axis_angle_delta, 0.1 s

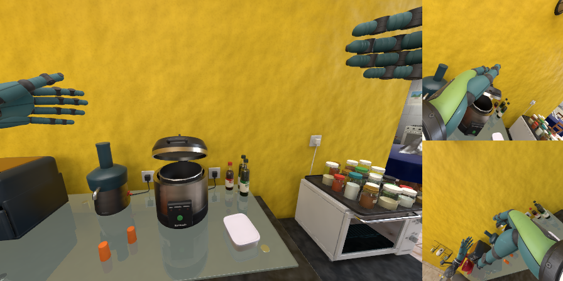R 321 -124 1581, 0 100 -1, 100 0 8, 96, tips 15 -12 123, 21 106 124, 4 106 125, -13 107 122, -28 104 102. L 400 377 1494, 62 -76 -22, -78 -56 -27, 23, tips 66 -90 86, 31 -123 114, 6 -132 120, -20 -122 116, -45 -108 98. Camera 142 19 1503, 95 19 -24, 20 -98 0

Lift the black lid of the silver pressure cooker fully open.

right position: 0.0 0.0 0.0
left position: 3.9 -0.9 -3.3; rotation: 0.96 -0.26 0.11 6.9; gripper: 1.5; thumb: 0.0 0.0 0.0; index: 0.0 0.1 0.0; middle: 0.0 0.2 0.1; ring: 0.0 0.0 0.0; little: 0.0 -0.1 -0.1
